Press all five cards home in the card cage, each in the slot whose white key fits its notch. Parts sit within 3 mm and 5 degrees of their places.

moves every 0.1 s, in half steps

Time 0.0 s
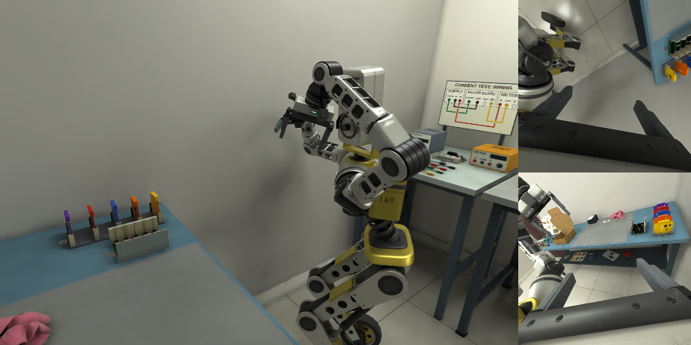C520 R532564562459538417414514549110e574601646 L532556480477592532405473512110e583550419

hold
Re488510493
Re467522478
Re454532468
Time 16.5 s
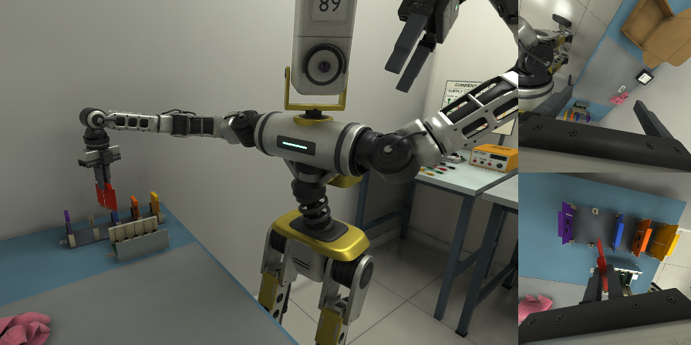C520 R380595480500600501552500585011e432554529 L553506375461592493449473419110e629500394

R605500472499530497500
R605506472498530499500
R604516474498530499500
R597524474499530497500
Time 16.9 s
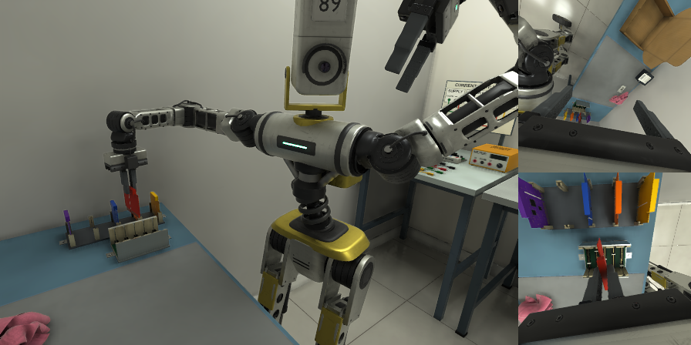C520 R405597474500600500572500570011e438546538 L553506375461592493449473419110e629500394

R572536480499530497500
R544540489500528500500
R519528495500516500500
R507510497500506500500
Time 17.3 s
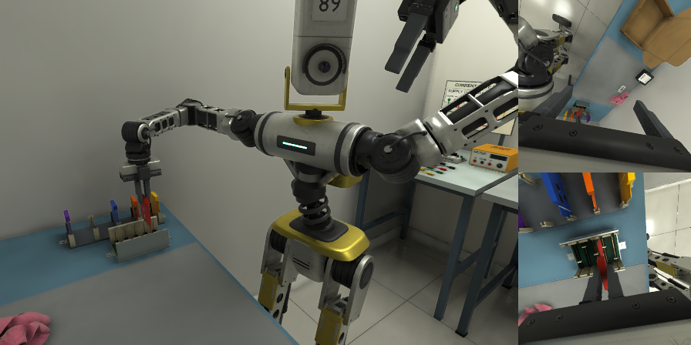C520 R413603472500600500581500558011e439544539 L553506375461592493449473419110e629500394

hold
hold
R499514502
R499530502
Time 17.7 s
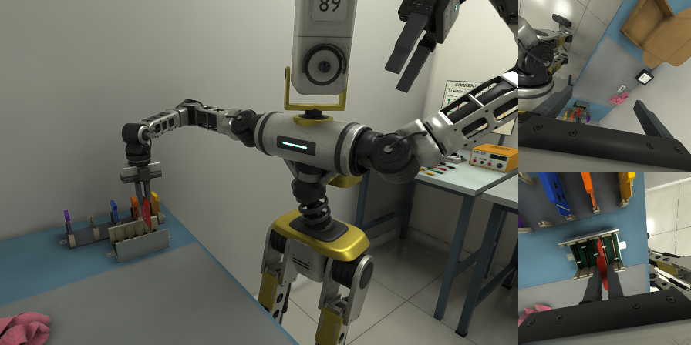C520 R413606472500600500582500558011e439544539 L553506375461592493449473419110e629500394

R499534502
R500532500
R500538500
R500546500
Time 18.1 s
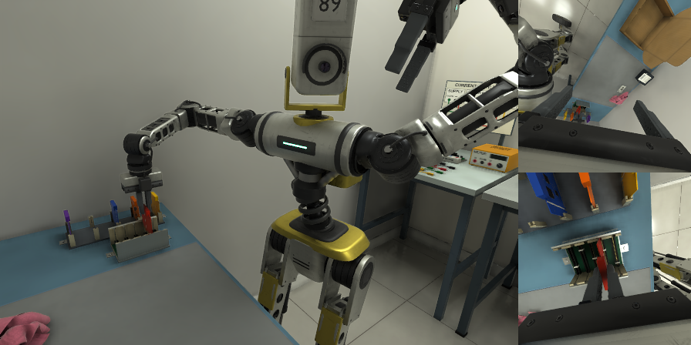C520 R413614472500600500582500558011e439545539 L553506375461592493449472419110e629500394

R500546500
R500538500
R500532500
R500530500
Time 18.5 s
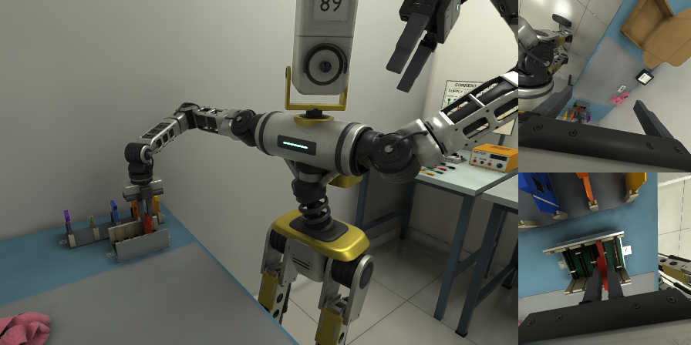C520 R413619472500600500582500558011e438547538 L553506375461592493449472419110e629500394

R500540500
R499542502
R500520500
R500500500
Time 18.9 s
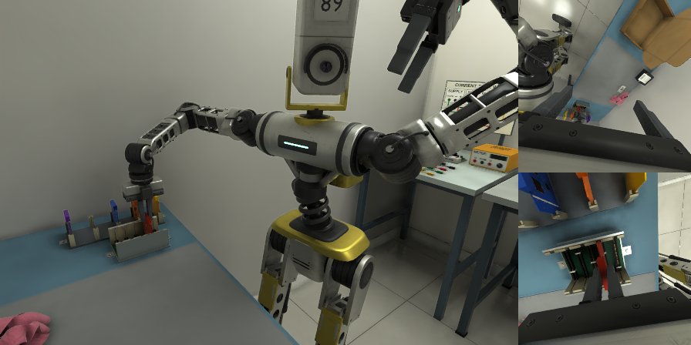C520 R413619472500600500582500558011e438547538 L553507375461592493449472419110e629500394

R500494500
hold
hold
hold
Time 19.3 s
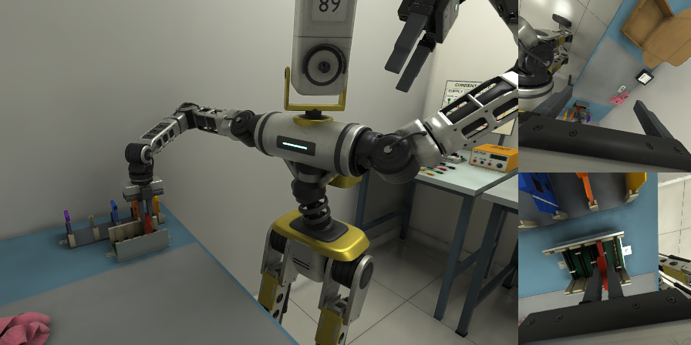C520 R413619472500600500582500558011e438547538 L553506375461592493449473419110e629500394

R500494500501500498510
R500494500501500498507
R500492500
R500470500
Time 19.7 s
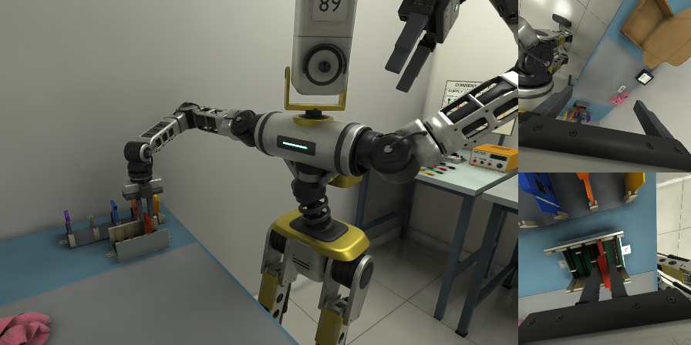C520 R413618472501600500582499558018e438547538 L553506375461592493449473419110e629500394

R495444501502500501500
R468444502508500507500
R437460504514500511500
R415482505517500510500
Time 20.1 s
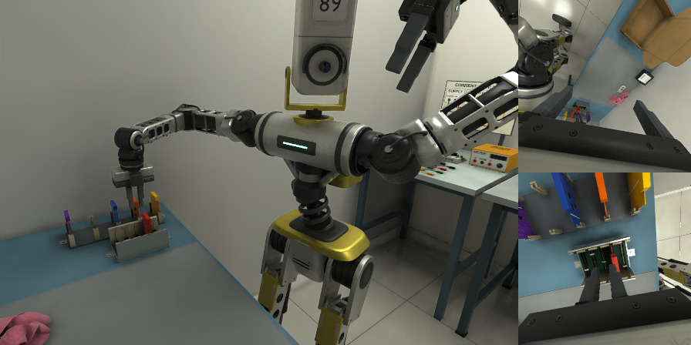C520 R404607473495600507582500558018e436549536 L553506375461592493449472419110e629500394

R405494506518500513520
R403498507518500513500e469538451
R402500509518500513500e471532448
R400500508519500516500
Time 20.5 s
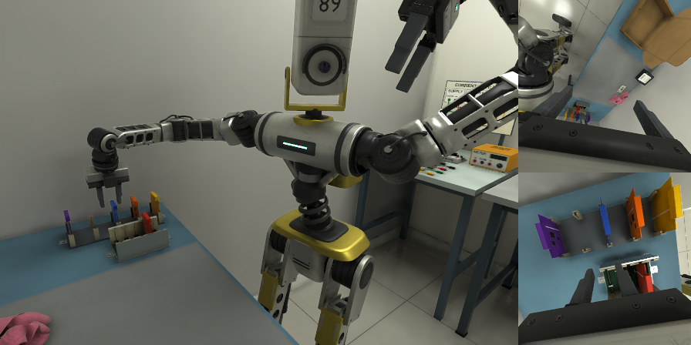C520 R383606474487597519582500557038e430557526 L553506375461592493449472419110e629500394

R400504508519500516500
R401504506520500514500
R401504506518500513500
R401506506517498515500
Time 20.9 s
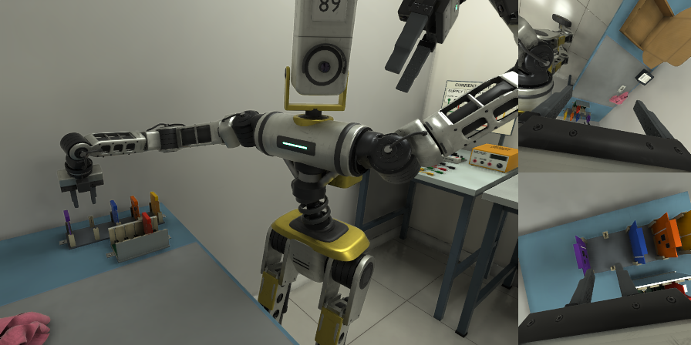C520 R362607475478592532582500557038e425563512 L553506375461592493449472419110e629500394

R403510507519498516500
R421516507519498516500
R446518505517498515500
R470514503512500512500
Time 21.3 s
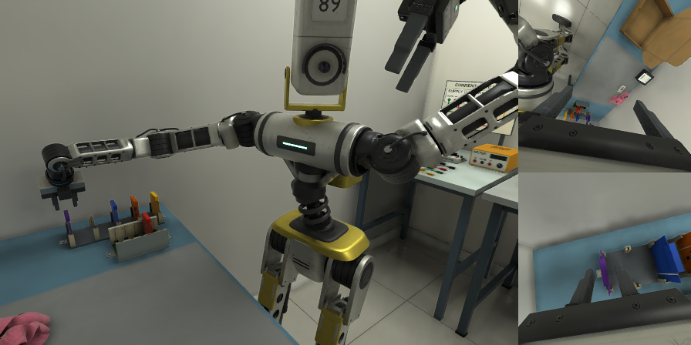C520 R348610477470585542582500558038e422564498 L553506375461592493449472419110e629500394

hold
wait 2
R500500500
hold
R500510500
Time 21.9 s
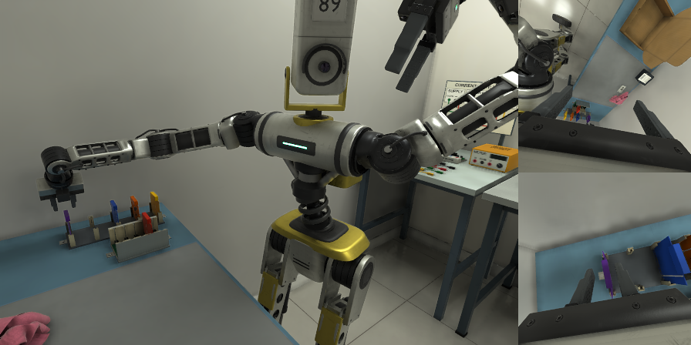C520 R348611477469584543582501557038e422565497 L553506375461592493449473419110e629500394

R500526500
R500538500500498500500
R500542500
R500532500
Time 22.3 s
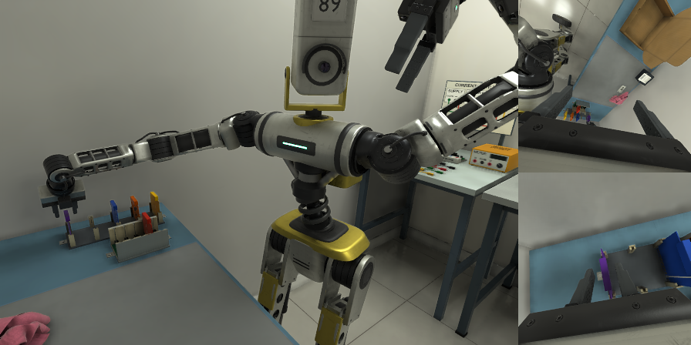C520 R348617477468584543582501558038e422567497 L553506375461592493449473419110e629500394

R500516500
hold
hold
R500498500500500500462
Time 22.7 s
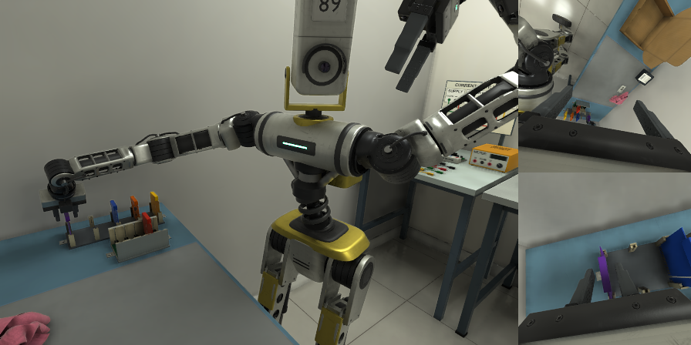C520 R348619477468584543581501558038e422568496 L553506375461592493449473419110e629500394

hold
hold
R500500500
R500488500
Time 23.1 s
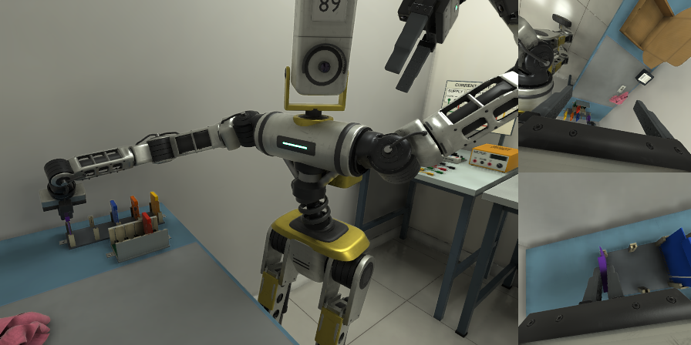C520 R348619477468584543581501558011e422568496 L553506375461592493449473419110e629500394

R500468500
R500442500
R501422498
R519424495
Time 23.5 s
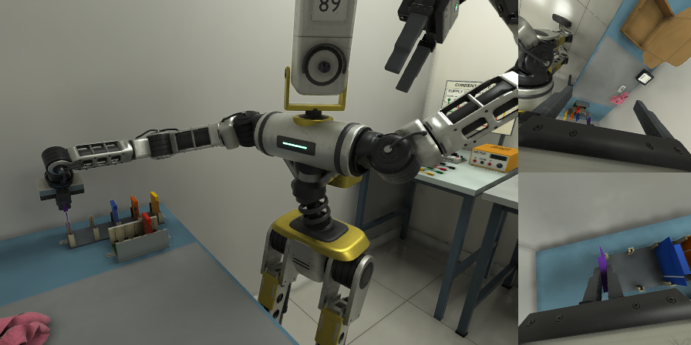C520 R348611477468584543581501558011e422564498 L553506375461592493449473419110e629500394

R551446489
R576472482
R588486481
R592496478
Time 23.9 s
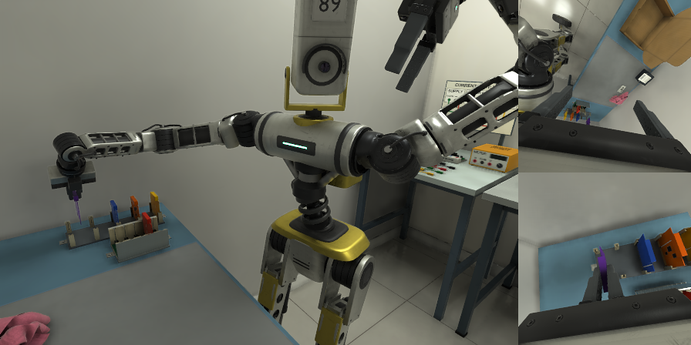C520 R362600473467584543581502558011e423562507 L553506375461592493449473419110e629500394

R592500478499502497500e508496530
R592502478e506490525
R594502479e503484518
R595506478e500476512
